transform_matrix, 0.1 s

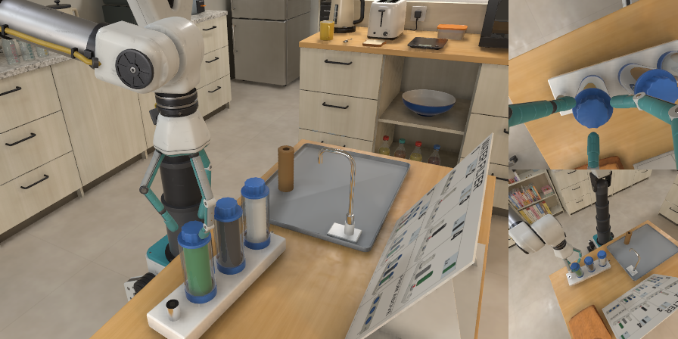R 449 -436 193, 0 0 -100, 76 65 0, 49, tips 0 -31 199, 27 15 199, -26 15 199. Base. Camera 864 -853 609, -50 72 -48, 83 55 -3
matrix: -0.655 0.756 0.001 0.449 0.756 0.655 0.001 -0.436 0.000 0.002 -1.000 0.193; gripper: 0.049; thumb: 0.000 -0.031 0.199; index: 0.027 0.015 0.199; middle: -0.026 0.015 0.199
base: 0.000 0.000 0.000

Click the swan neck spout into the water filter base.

matrix: -0.870 0.494 0.000 0.459 0.494 0.870 0.003 -0.414 0.001 0.002 -1.000 0.218; middle: -0.026 0.016 0.199
